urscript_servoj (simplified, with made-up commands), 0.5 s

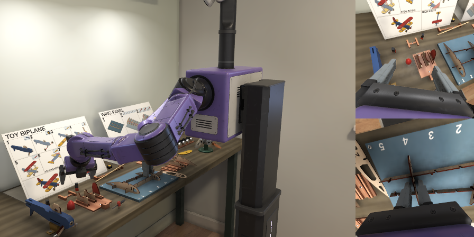R joints 82 7 62 87 63 72 -116, 416 29 37, 0 -1 -100, 1 100 -1, 20. L joints 123 117 39 118 72 48 -40, 432 420 147, 57 -31 -76, -48 -88 0, 94. Torso joints 827. Base. Camera -497 1136 628, 55 -81 -22, -83 -56 1
right: servoj([1.4375, 0.1240, 1.0858, 1.5245, 1.0918, 1.2627, -2.0177])
right: rq_move(201)
left: servoj([2.1494, 2.0353, 0.6770, 2.0597, 1.2626, 0.8461, -0.7043])
left: rq_move(0)
set_torso([0.827])
set_base([0.000, 0.000, 0.0000])

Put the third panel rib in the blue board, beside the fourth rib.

right: servoj([1.4582, 0.1392, 1.0975, 1.5510, 1.1023, 1.2719, -2.0206])
right: rq_move(190)
